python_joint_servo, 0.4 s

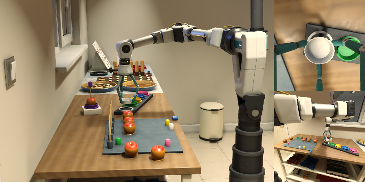R joints 102 62 -112 78 -83 78 -37, 571 -409 879, 0 1 -100, -62 -79 0, 66, tips 0 -39 199, 34 20 200, -34 20 200. Torso joints 334. Base. Camera 572 1597 1379, -3 -98 -22, -100 3 -1
arm.servo_j([1.786, 1.083, -1.951, 1.369, -1.442, 1.359, -0.648])
arm.gripper.move(0.066)
arm.move_thumb(0.000, -0.039, 0.199)
arm.move_index(0.034, 0.020, 0.200)
arm.move_middle(-0.034, 0.020, 0.200)
torso.move(0.334)
base.move(0.000, 0.000, 0.000)

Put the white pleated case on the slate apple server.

arm.servo_j([1.782, 1.085, -1.953, 1.369, -1.454, 1.349, -0.647])
arm.gripper.move(0.051)
arm.move_thumb(0.000, -0.033, 0.199)
arm.move_index(0.026, 0.016, 0.198)
arm.move_middle(-0.026, 0.017, 0.198)
